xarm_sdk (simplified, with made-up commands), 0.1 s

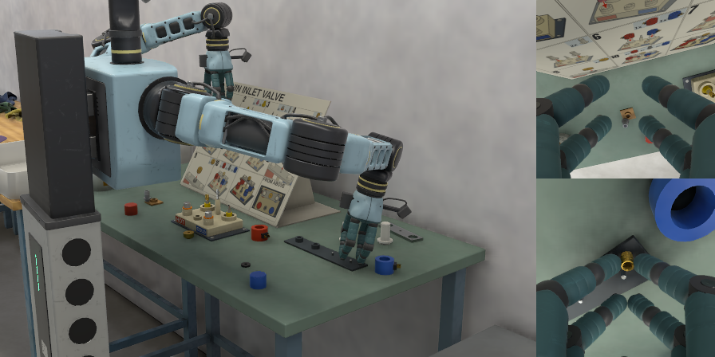R 401 -311 800, -21 12 -97, -49 -87 0, 8, tips 19 -11 131, 19 14 131, -19 9 131, -19 -7 131. L 402 283 1033, 0 0 -100, -17 -99 0, 24, tips 19 20 131, 19 -20 131, -19 -19 131, -19 19 131. Base. Camera -462 -1439 1354, 49 83 -27, 86 -51 -1
right.set_servo_cartesian([401.3, -310.7, 800.1, 179.8, 14.1, -29.7])
right.set_gripper_position(63)
right.move_thumb(18.5, -10.7, 131.1)
right.move_index(18.6, 13.7, 131.4)
right.move_middle(-18.6, 9.4, 130.9)
right.move_ring(-18.6, -6.8, 131.1)
left.set_servo_cartesian([401.5, 282.9, 1033.4, 179.9, -0.1, -9.8])
left.set_gripper_position(180)
left.move_thumb(18.6, 19.9, 131.0)
left.move_index(18.6, -20.0, 131.2)
left.move_middle(-18.6, -19.5, 131.2)
left.move_ring(-18.6, 19.2, 131.3)
base.move(0.0, 0.0, 0.0)

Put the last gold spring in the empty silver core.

right.set_servo_cartesian([401.3, -310.7, 800.0, 179.8, 14.1, -29.7])
right.set_gripper_position(55)
right.move_thumb(18.5, -10.1, 130.6)
right.move_index(18.6, 13.0, 130.8)
right.move_middle(-18.6, 5.4, 130.9)
right.move_ring(-18.6, -4.4, 131.0)
left.set_servo_cartesian([401.6, 282.8, 1033.4, 179.9, -0.1, -9.8])
left.set_gripper_position(182)
left.move_thumb(18.6, 20.0, 131.8)
left.move_middle(-18.6, -19.1, 131.4)
left.move_ring(-18.6, 19.5, 131.3)
